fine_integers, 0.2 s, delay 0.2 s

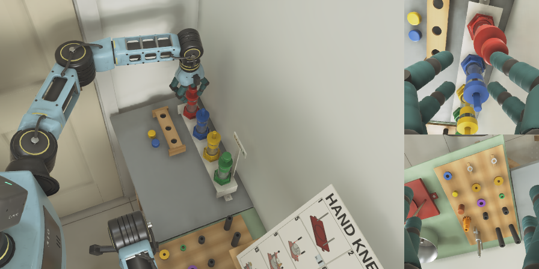R 283 27 282, 0 0 -100, 0 100 0, 112, tips 19 -66 131, 19 66 131, -19 66 131, -19 -66 131. L 444 571 207, 2 2 -100, 89 46 3, 35, tips 19 26 131, 19 -26 131, -19 -26 131, -19 26 131. Base. Camera 359 -248 1308, 9 51 -85, 100 -8 5
28305,2665,28166,-11,-31401,-4,11170,1857,-6586,13115,1857,6572,13120,-1857,6572,13120,-1857,-6571,13121,44413,57111,20693,16221,26840,500,3543,1852,2563,13055,1857,-2600,13123,-1857,-2613,13077,-1857,2573,13103,0,0,0

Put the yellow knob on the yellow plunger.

28431,2897,28178,-7,-31396,16,11170,1857,-6583,13117,1857,6567,13123,-1857,6567,13123,-1857,-6567,13123,40171,56621,24855,13656,28216,82,3486,1852,2463,13055,1857,-2607,13123,-1857,-2477,13077,-1857,2481,13100,-4,-9,-1
